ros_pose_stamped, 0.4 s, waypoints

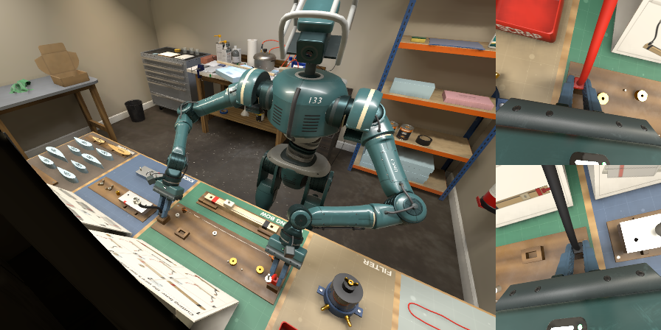R 531 -336 50, 58 0 -82, 0 -100 0, 17. L 530 151 48, 57 -1 -82, 0 -100 1, 17. Base. Camera 857 238 740, -68 -40 -62, -52 86 1
right_pose: {position: {x: 0.5308, y: -0.3356, z: 0.0500}, orientation: {x: -0.953, y: 0.000, z: -0.302, w: 0.001}}
right_gripper: {position: 0.0169}
left_pose: {position: {x: 0.5303, y: 0.1509, z: 0.0483}, orientation: {x: 0.954, y: 0.001, z: 0.299, w: 0.005}}
left_gripper: {position: 0.0169}
base: {forward: 0.0000, left: 0.0000, turn_left: 0.000}

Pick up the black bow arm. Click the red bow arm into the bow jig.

right_pose: {position: {x: 0.5311, y: -0.3372, z: 0.0764}, orientation: {x: -0.953, y: -0.013, z: -0.303, w: 0.004}}
right_gripper: {position: 0.0000}
left_pose: {position: {x: 0.5283, y: 0.1446, z: 0.0750}, orientation: {x: 0.954, y: -0.009, z: 0.299, w: 0.008}}
left_gripper: {position: 0.0000}
base: {forward: 0.0000, left: -0.0001, turn_left: 0.000}
